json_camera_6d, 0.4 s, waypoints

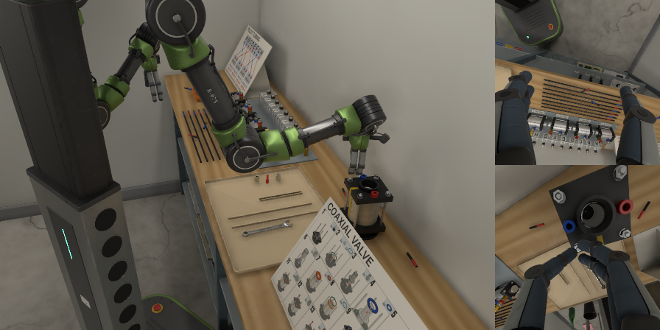R 327 12 1281, 1 84 54, -9 54 -83, 0, tips 0 -9 146, 12 9 147, -12 8 146. L -365 -286 1599, -1 83 55, -44 -50 75, 126, tips 0 75 145, 12 -74 147, -12 -74 147. Base. Camera 1780, 1 -83 -55
{"right": {"position": [0.327, 0.012, 1.281], "rotation": [0.996, 0.036, -0.078, -0.085, 0.544, -0.835], "gripper": 0.000, "thumb": [0.000, -0.009, 0.146], "index": [0.012, 0.009, 0.147], "middle": [-0.012, 0.008, 0.146]}, "left": {"position": [-0.365, -0.286, 1.599], "rotation": [-0.899, 0.237, -0.368, -0.438, -0.498, 0.749], "gripper": 0.126, "thumb": [0.000, 0.075, 0.145], "index": [0.012, -0.074, 0.147], "middle": [-0.012, -0.074, 0.147]}, "base": [0.000, 0.000, 0.000]}

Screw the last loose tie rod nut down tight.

{"right": {"position": [0.337, 0.008, 1.273], "rotation": [0.831, -0.432, 0.350, 0.530, 0.424, -0.734], "gripper": 0.000, "thumb": [0.000, -0.009, 0.146], "index": [0.012, 0.009, 0.148], "middle": [-0.012, 0.008, 0.147]}, "left": {"position": [-0.365, -0.286, 1.599], "rotation": [-0.899, 0.238, -0.368, -0.438, -0.498, 0.749], "gripper": 0.126, "thumb": [0.000, 0.075, 0.145], "index": [0.012, -0.074, 0.147], "middle": [-0.012, -0.074, 0.147]}, "base": [0.000, 0.000, 0.000]}
